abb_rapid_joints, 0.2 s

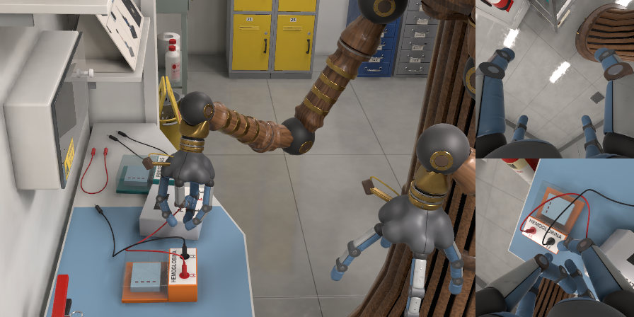R joints 23 21 -42 110 28 -105 155, 659 -50 137, 22 31 -92, -51 -77 -38, 0, tips 0 35 121, 20 0 179, 0 45 179, -20 1 179. L joints -76 -63 102 144 82 -113 106, 372 456 317, 9 -5 -99, -31 -95 2, 195, tips 0 110 179, 110 0 179, 0 -110 179, -110 0 179. Torso joints 485. Base. Camera 948 1250 1127, -27 -81 -52, -96 29 3
T_ROB_R: MoveAbsJ [23.4,21.1,-41.8,109.9,28.1,-104.5,154.9], vmax, fine, tool0;
T_ROB_R: g_MoveTo 0.0;
T_ROB_R: Set_thumb [0.0,34.6,121.0];
T_ROB_R: Set_index [19.9,0.5,178.5];
T_ROB_R: Set_middle [-0.1,44.9,178.8];
T_ROB_R: Set_ring [-19.8,0.5,178.6];
T_ROB_L: MoveAbsJ [-75.7,-62.7,102.5,143.7,81.9,-113.0,106.2], vmax, fine, tool0;
T_ROB_L: g_MoveTo 195.4;
T_ROB_L: Set_thumb [0.0,109.8,178.8];
T_ROB_L: Set_index [109.9,0.0,178.8];
T_ROB_L: Set_middle [0.0,-109.8,178.8];
T_ROB_L: Set_ring [-109.8,0.0,178.8];
Set_torso [485.2];
Set_base [0.0,0.0,0.0];

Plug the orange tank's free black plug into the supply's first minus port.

T_ROB_R: MoveAbsJ [28.2,23.1,-42.7,111.4,29.3,-107.3,147.6], vmax, fine, tool0;
T_ROB_R: Set_thumb [0.0,34.6,121.5];
T_ROB_R: Set_index [19.9,0.4,178.5];
T_ROB_R: Set_middle [-0.1,45.0,178.8];
T_ROB_R: Set_ring [-20.3,1.3,178.7];
T_ROB_L: MoveAbsJ [-75.8,-62.8,102.6,143.7,82.0,-113.0,106.2], vmax, fine, tool0;
Set_base [-0.1,-0.1,0.0];
